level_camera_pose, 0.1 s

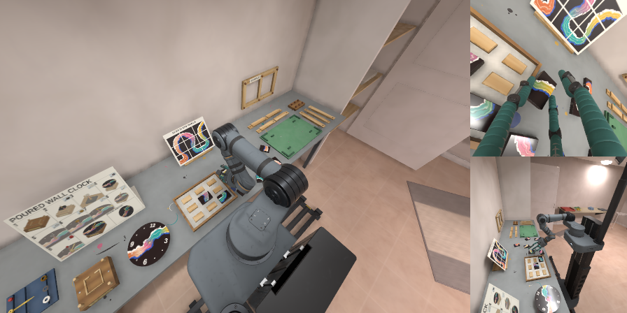R -68 858 559, -38 66 64, -35 -75 57, 60. Base. Head -41 52. Camera 954, 0 78 62, 100 0 0
R483715390462566564465425557060 B500500500 E500500

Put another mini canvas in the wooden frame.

R482714388450566556456425550057 E501500
